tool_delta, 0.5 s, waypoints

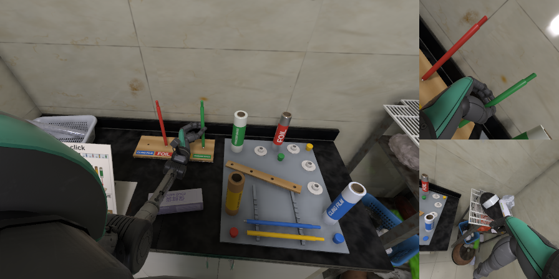R 566 197 101, 0 100 0, 52 0 85, 96, tips 15 -12 123, 21 106 124, 4 106 125, -13 107 122, -28 104 102. L -32 561 624, 78 1 62, 62 -1 -78, 8, tips 15 -36 124, 23 -59 125, 6 -59 126, -10 -43 56, -22 -42 51. Base. Head 31 45. Camera 1497, 0 71 70, 100 0 0

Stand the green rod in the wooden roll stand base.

R500500500 L493498501500500500492t502478491i498511496m499512495r500501500l500500500 B500500500
